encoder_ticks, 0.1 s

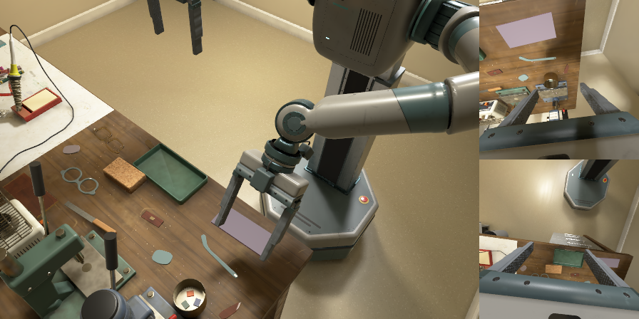R joints 127 49 -104 106 -63 97 -124, 534 -280 327, 0 0 -100, 0 100 0, 128. L joints 111 28 -117 94 -108 59 -105, 786 148 175, 57 1 -82, 0 100 1, 106. Torso joints 738. Camera 1057 362 829, -49 -41 -77, -65 76 1
3493,2601,865,3256,1330,3152,641,128,3310,2362,721,3122,823,2721,850,106,738

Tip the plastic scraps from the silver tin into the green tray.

3493,2601,865,3256,1331,3152,641,128,3243,2336,702,3132,585,2688,1021,106,738
